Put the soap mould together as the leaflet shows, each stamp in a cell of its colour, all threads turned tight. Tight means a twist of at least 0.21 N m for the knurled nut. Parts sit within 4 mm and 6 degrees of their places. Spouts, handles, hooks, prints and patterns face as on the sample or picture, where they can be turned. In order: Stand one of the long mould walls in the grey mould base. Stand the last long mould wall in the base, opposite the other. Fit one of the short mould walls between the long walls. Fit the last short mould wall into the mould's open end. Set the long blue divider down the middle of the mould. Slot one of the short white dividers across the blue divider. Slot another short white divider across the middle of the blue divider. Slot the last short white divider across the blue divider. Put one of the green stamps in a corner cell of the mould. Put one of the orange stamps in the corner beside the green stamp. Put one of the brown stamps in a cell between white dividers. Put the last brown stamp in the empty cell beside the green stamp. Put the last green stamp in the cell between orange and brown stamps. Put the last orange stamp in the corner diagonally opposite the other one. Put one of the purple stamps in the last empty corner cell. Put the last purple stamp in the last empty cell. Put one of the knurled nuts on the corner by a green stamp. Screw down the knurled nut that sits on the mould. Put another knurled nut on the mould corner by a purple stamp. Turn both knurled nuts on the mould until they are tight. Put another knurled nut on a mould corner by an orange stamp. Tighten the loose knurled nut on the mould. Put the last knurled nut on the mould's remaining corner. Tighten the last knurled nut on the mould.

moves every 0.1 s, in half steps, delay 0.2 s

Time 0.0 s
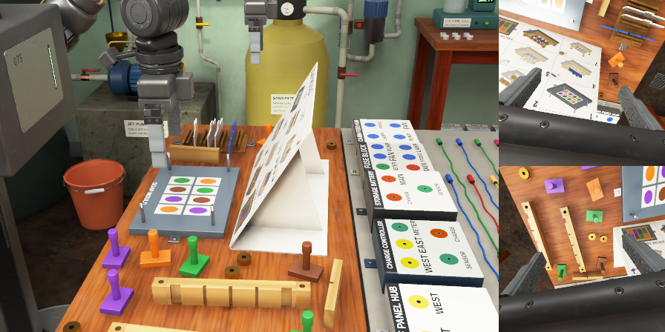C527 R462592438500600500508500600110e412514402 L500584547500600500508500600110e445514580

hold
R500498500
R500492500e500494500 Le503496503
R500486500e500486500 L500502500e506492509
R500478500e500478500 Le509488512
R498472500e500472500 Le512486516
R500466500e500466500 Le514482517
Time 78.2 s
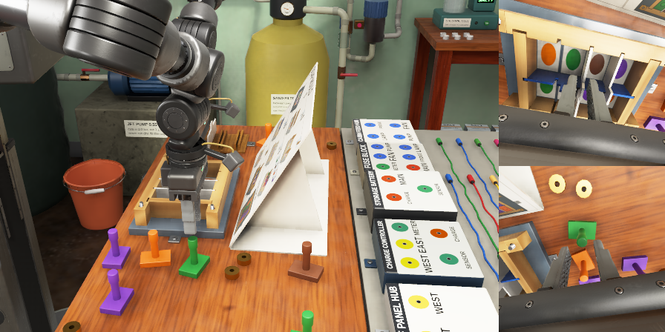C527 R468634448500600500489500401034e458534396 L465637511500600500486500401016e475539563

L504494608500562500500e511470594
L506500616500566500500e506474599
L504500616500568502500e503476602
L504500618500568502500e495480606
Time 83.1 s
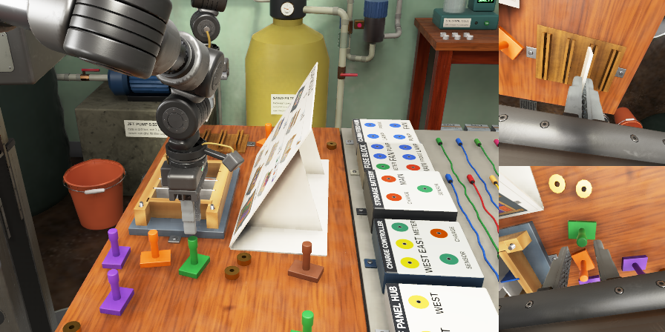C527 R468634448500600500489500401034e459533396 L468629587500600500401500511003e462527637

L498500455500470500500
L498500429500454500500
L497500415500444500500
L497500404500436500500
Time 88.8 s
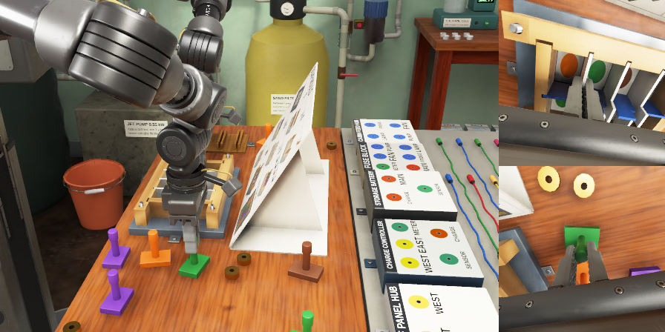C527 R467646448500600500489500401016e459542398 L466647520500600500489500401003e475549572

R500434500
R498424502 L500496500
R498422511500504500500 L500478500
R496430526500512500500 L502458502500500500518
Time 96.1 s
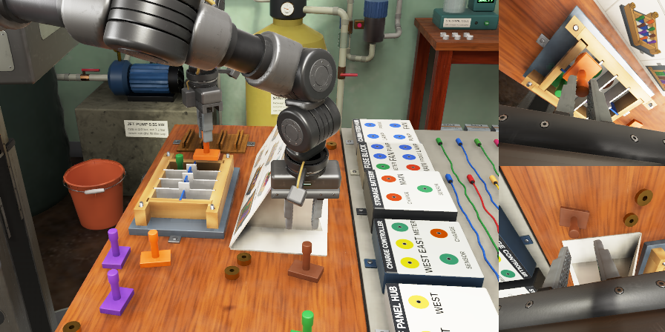C527 R518633443500598521400499503034e467534409 L470626525500600500541500409017e478531579

hold
hold
hold
hold
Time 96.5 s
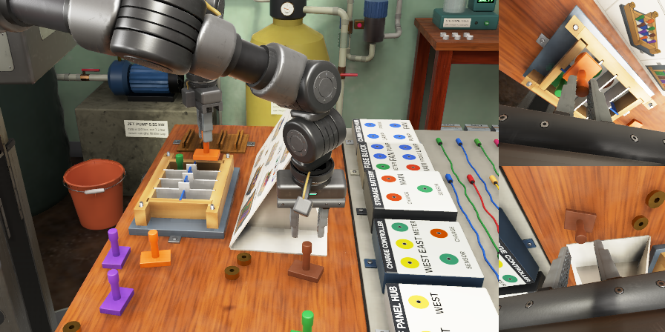C527 R520636443501598521400500503034e467537411 L470626525500600500541500409017e478531579

R500514500 L500506500500498500490
R500530500 L498512500
R500542500 L498518500
R500542500 L500520500
R500534500 L500526500
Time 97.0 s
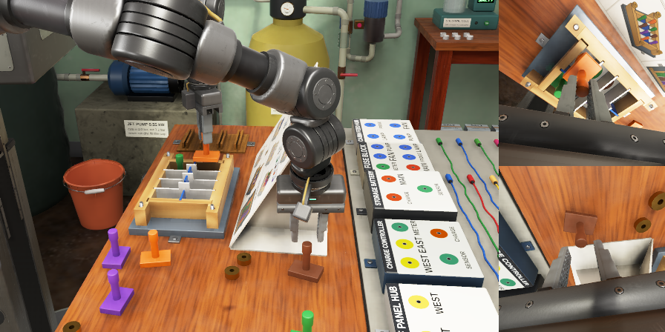C527 R520640443501598521400500503034e468539411 L470627525500600500542500409016e478532579

R498524500500500500466 L500530500
R500512500 L498538500
L498540500
L500540500
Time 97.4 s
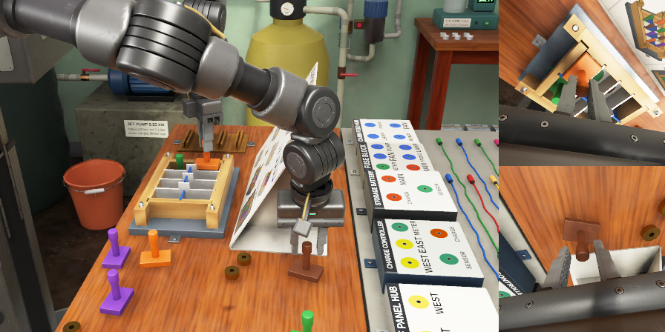C527 R520646443501598521400500503029e468544414 L470633525499600500542500409016e478535579

L500536500
L500528500
L498520500
L500510500
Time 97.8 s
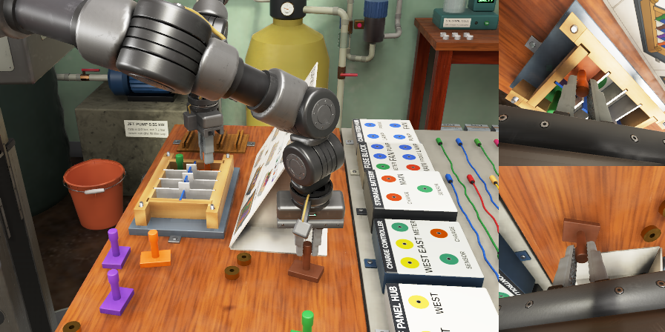C527 R520646443501598521400500503016e468544414 L470640525500600500542500409016e477541578

hold
hold
hold
R500480500500500500506 L500502500500500500511
R500456500 L500500500
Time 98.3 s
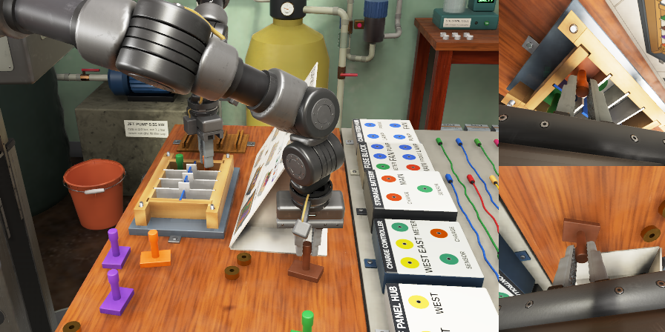C527 R520646443501598521400500503016e468544414 L470642525500600500542500409016e477543578

R502432502e496450482
R498420500e496438480 L500496502
R485420499 L501480504
R471428500500498500500 L504462509500500500507
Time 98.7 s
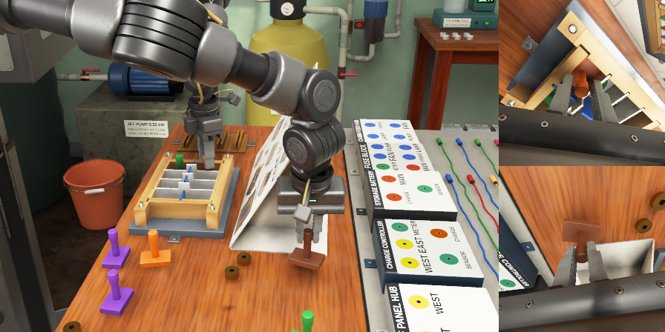C527 R520638443501598521400500503016e468539411 L470642525500600500542500409027e477543577

R447448500500496500500 L515452521
R423466497500492502500 L527456539
R403486495500490502500 L545470564
R390494496500490502500 L557484581
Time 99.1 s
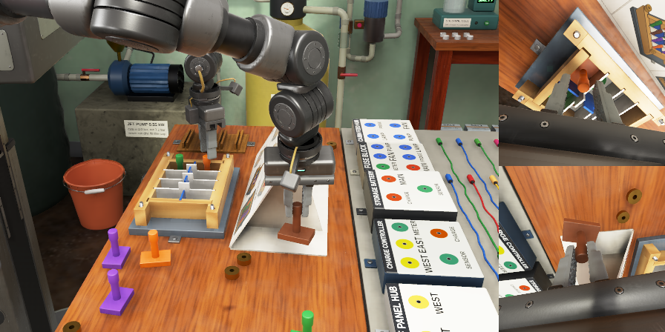C527 R513625443501598521400501502017e464529404 L472635528500600500542500409034e477539580

R387500499500490500500e447494438 L566496594e495476585
R390498504500490500500e453492447 L570500599
R402500520500488502500 L570500599
R419500541500488502500 L572500601
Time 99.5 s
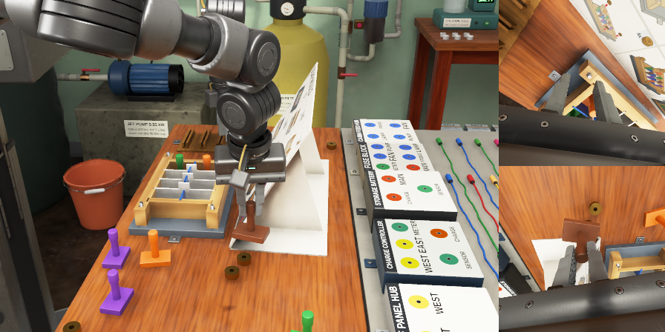C527 R492624442500598520400501495017e454527391 L483632543499600500542500409034e477534594

R444502568500488502500 L570502599
R464500592500490500500 L572500599
R473500609500490502500e558504567 L577500593
R479500614500490500500e564502576 L581500586
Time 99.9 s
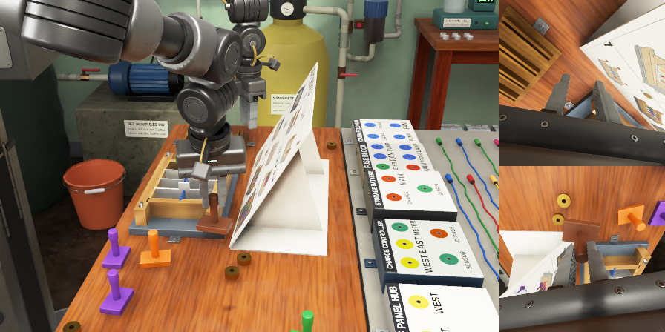C527 R477624451498598521401500487017e451527388 L497632563499600500542500409034e475531608

R481498613500488500500e565502586 L589500576
R481498613502488500500e558506593 L597498564
R480502611500490500500e556508600 L595506546
R480502611500490500500e550508603 L588512533
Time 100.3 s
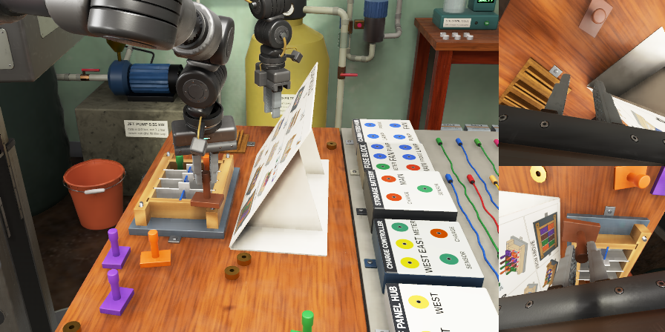C527 R473623473496598520402500480017e463528403 L513632579499600500542500409034e473530614

R481502607500490500500e543508601 L566520518
R483502598502490502500e533508593 L545522508
R486506575 L521514501
R490508554502496500500 L508508498
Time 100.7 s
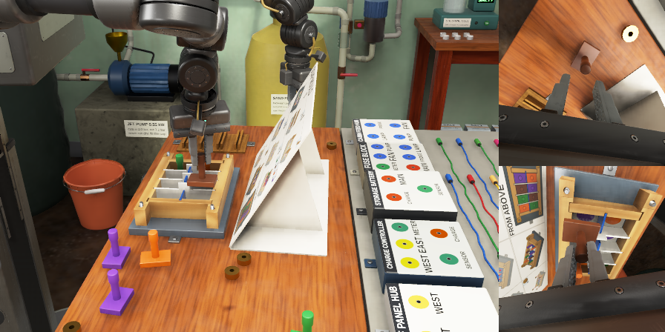C527 R469624494495598520404500473017e473530423 L529635586499600500542500409034e476536604

R494508526 L500502498
hold
R500500500
hold
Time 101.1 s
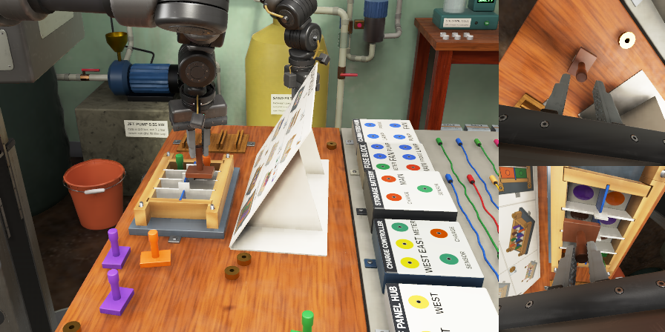C527 R467626504494598520404500471017e476531434 L530636586500600500542500409034e476538599

hold
R498506500498498500490 L500514502
R498512500 L500530502
R498518498 L498544500e495542487
R500520500 L500542500
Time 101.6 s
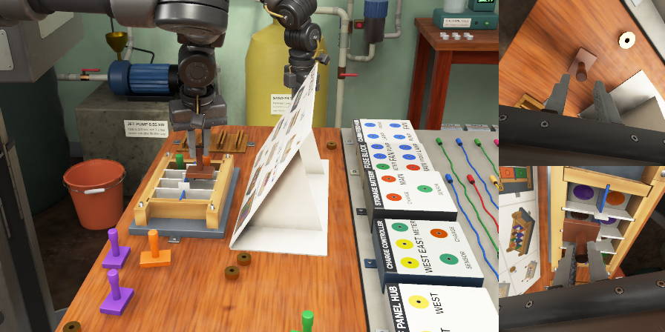C527 R467626504494598520404500470017e476532435 L531637586500600500542500409034e476539599

R500526500 L500534498
R500532500 L500522498500500498466
R500538498 L498512500
R500542498500500498500 L500504502
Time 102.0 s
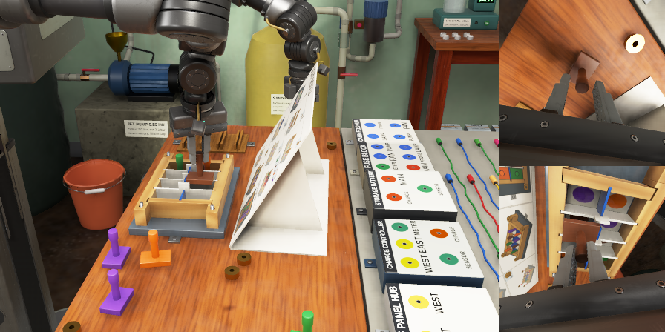C527 R467630504494598520405500470016e476535435 L530645586500600500542500409034e476546596

R500540500
R498536500
R500528500
R500520500
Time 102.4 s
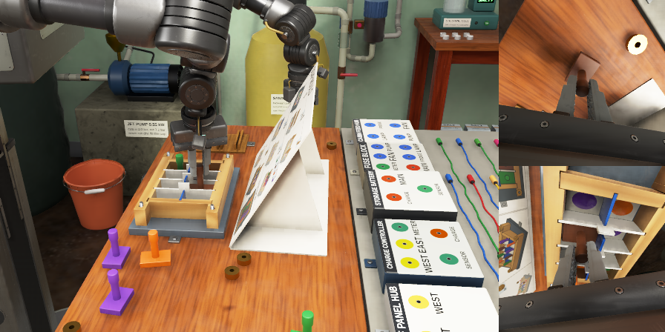C527 R467638504494598519405500470016e476541436 L530646586500600500542500409016e476547596

R500510500
hold
hold
R498502500498500500511 L500478500500500500506
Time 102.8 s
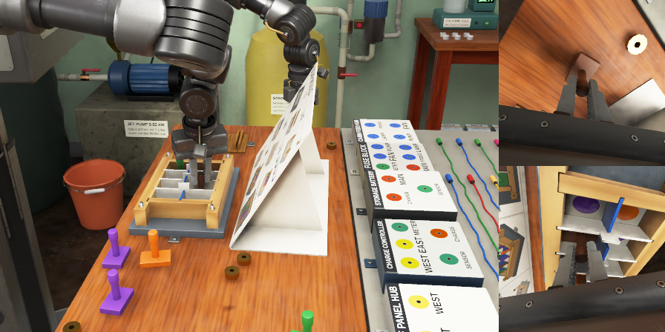C527 R467642504494598520405500470016e476544436 L530646586500600500542500409016e476547596

R500500500 L500454500
L500426500
R500496498 L496416501
R501484494 L488414501
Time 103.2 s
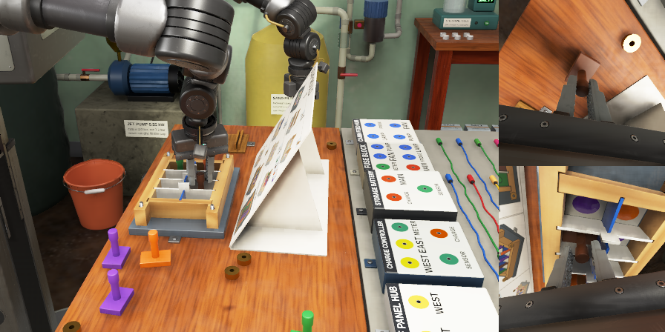C527 R467642504494598519405500470027e476545437 L531641586501600500542500409017e476544598

R502470483500500500507e501470485 L474424502500502502500
R510464465e497462470 L448442504
R518466443498500498500 L425460505500504502500
R524480408494498499500 L401480506500506500500
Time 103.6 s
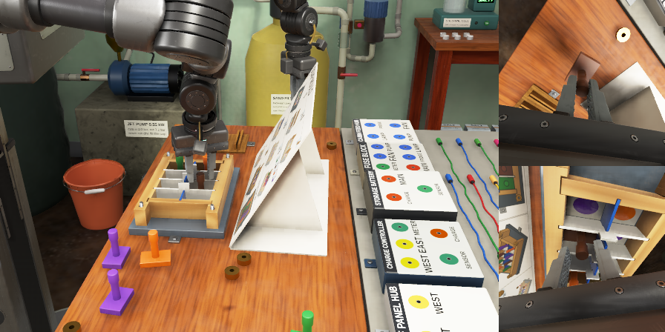C527 R468638502494598519405500470034e476542435 L527625586500600500541500409017e475531606

R529488395494498499500 L387490501500508500500
R534498386494498499500 L385498489498508502500
R536498387493498497500e468480421 L393500473498508502500
R536500387493498497500e465478426 L408502447500508502500e497496507
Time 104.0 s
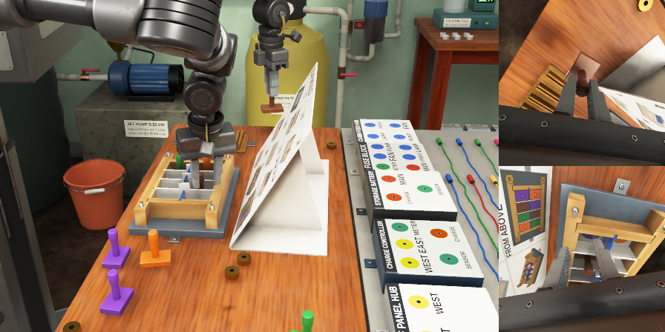C527 R473635485495599516405500469034e473536423 L508621587501600500538500407017e470525623

R538500387e464478432 L419502424500508502500e513496475
R540502386496500499500 L427500406500508502500
R542502386493500497500 L431502397500506502500
R547500389493498497500 L433500394500506500500
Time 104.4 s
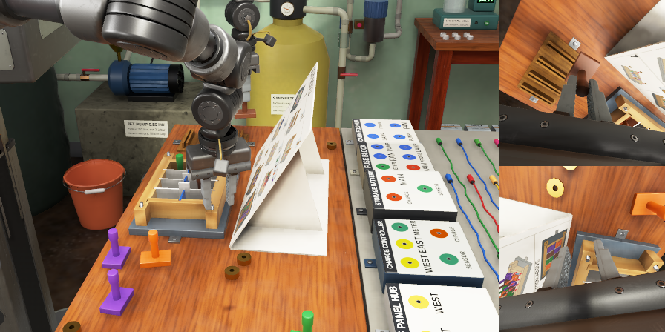C527 R480634463496599513405500468034e466532408 L491621576500600500533500405017e468524626

R550498394493498497500 L435500396500508500500
R554500395493498497500 L434500398498508500500
R557500397493498497500e488488482 L434500398498508502500
R561500396493498497500e491498488 L433500396500508502500e518506389
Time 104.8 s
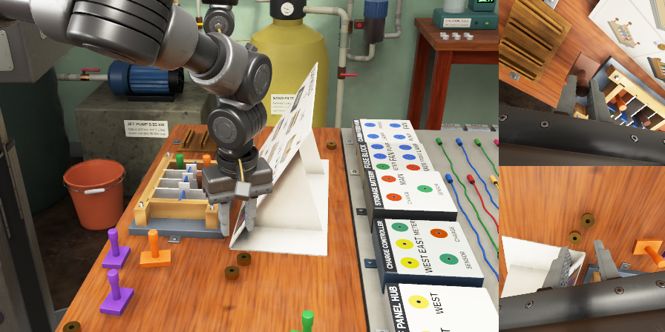C527 R490635442497600509406500467034e460530398 L478621555501600500528500404017e474526612

R561498398493498497500e490508492 L435500396500508500500e514486380
R559500396493500497500 L435500396500506500500e507478375
R559500396493500497500 L436500398500506500500e499488379
R556500401493498497500e509520510 L441506411500506500500e492506393
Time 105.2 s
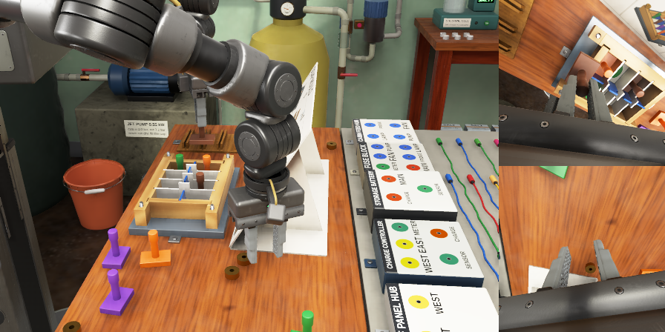C527 R501635422498600505406500466034e457530395 L465622535500600500523500403017e478527591

R550506413 L451514427498506500500e489520416
R541508429496500499500 L469518452498504500500e492518445
R533508447 L483520469
R517506474496500499500 L493514489
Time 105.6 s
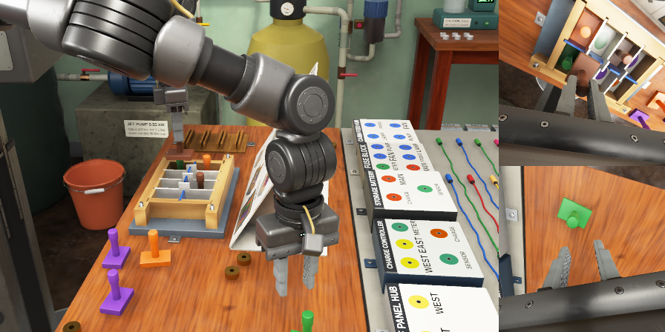C527 R512635402499600502406500465034e459533397 L454623518500600500519500402017e477527570

hold
R500500500 L498500500
hold
R500500500
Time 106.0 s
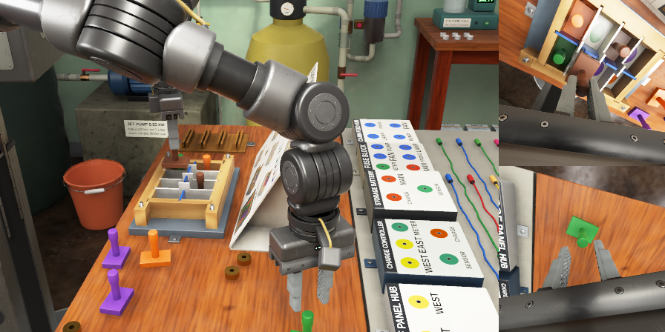C527 R515636398500600500406500465034e461536400 L453626516500600500519500402017e476529565

R500508500 L500504500500502500490
R500522502 L500510500
R500536500 L500516500
R500542500 L500518500
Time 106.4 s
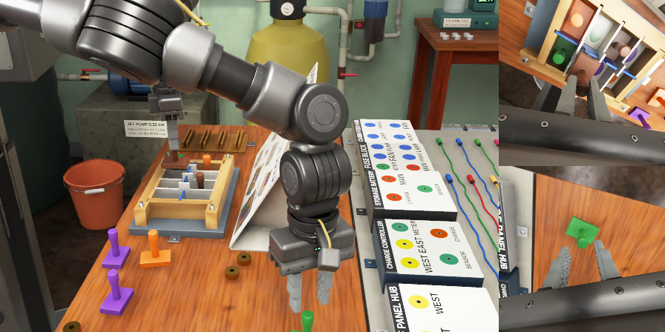C527 R515637397500600500406500465034e461536400 L453626516500600500518500402017e476530565

R500538500 L500522500
R500528502 L500528500
R498518500500500500466 L500536500
L498540500
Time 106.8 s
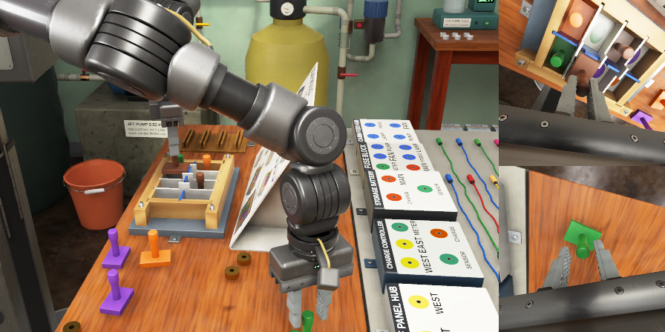C527 R515645397500600500406500465034e462542403 L453630515500600500518500402016e476533564

L498540500
L500538500
L500532500
L500524500
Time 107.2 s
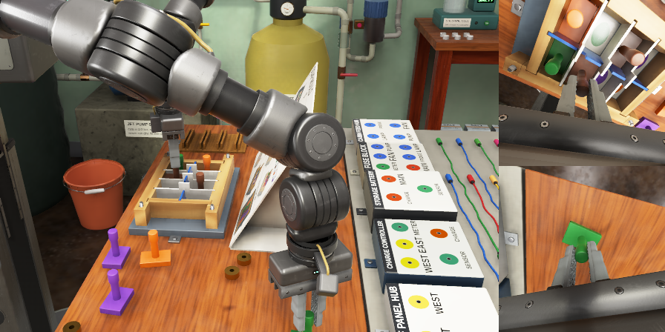C527 R515647397500600500406499465017e462543404 L453638515500600500518500402016e475539564

L500516502
hold
hold
hold
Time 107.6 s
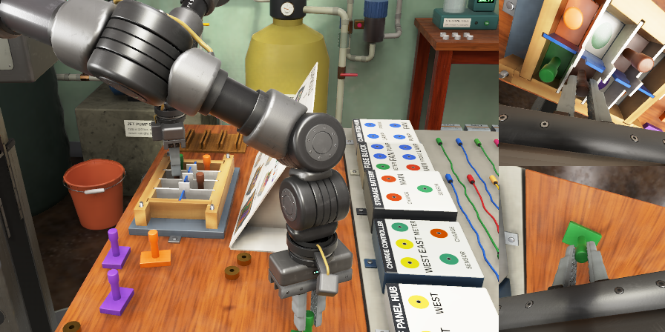C527 R515646397500600500406500465016e462543404 L453642515500600500518500402016e475543564

R500478502500500500506 L498502500500500502511
R500454502
R500428500
R498416502 L498498502
R494412510 L500478502
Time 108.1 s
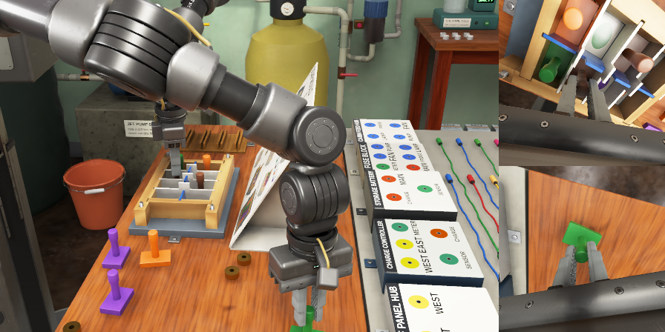C527 R515643398500600500406500465017e462540402 L453642515499600500518500402022e475543564

R486420522500498500500 L501458506
R472440541 L502444518
R461460562500496500500 L502446536
R449480581500496502500e481474478 L504460565
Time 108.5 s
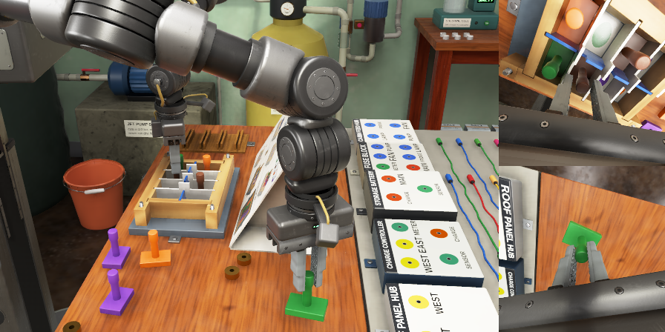C527 R514627399500600500406500465017e459529397 L453639516499600500518500402027e475540565

R442492595502494502500 L508474590e513468583
R438498604500494502500 L510488608500500500500
R436498607500494500500 L510496619
R435500603500494500500 L509502621
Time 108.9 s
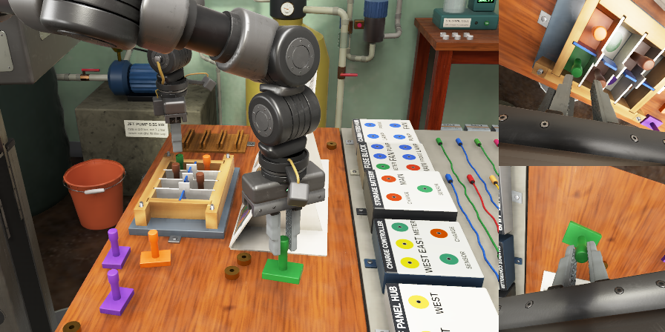C527 R505622413500600500407500462017e455524392 L453630527499600500518500402027e477533576

R433500603 L509500623
R434500605502494502500 L509500621e480490630
R436502605 L509500621e468490628
R439500604500494502500 L510502617e463490625
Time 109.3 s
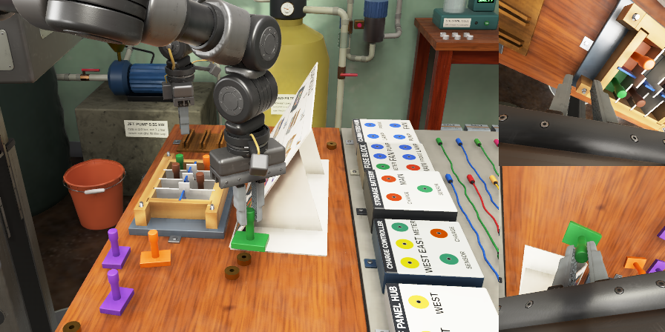C527 R492621434501600499409500459017e456524394 L456630550500600500518500402027e477531599

R446500607500494502500 L509502611
R453500611500494500500e551500579 L507504595
R463500615500494500500 L506504572
R473498617 L505504540
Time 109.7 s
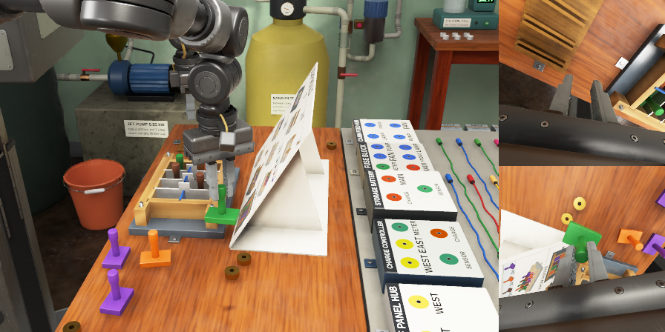C527 R480621454500600500410500455017e463525403 L457630573499600500518500402027e469530624

R480500619500494502500
R484502619
R484502619502494500500e532504614
R482500619502494500500e523502620
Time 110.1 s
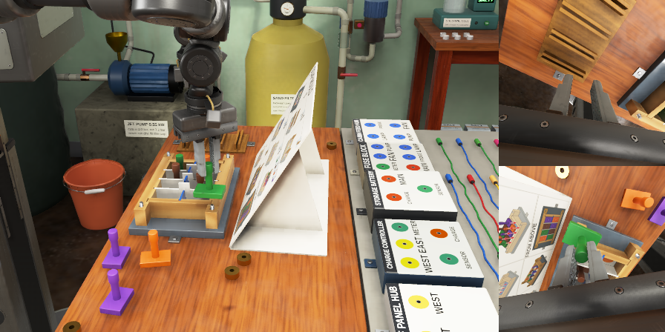C527 R474621477500600499412500452017e473526423 L458631583499600500518500402027e464530635

R483498617500494500500 L498498500500500498500
R483504606500496500500
R487512587500496500500
R491520559
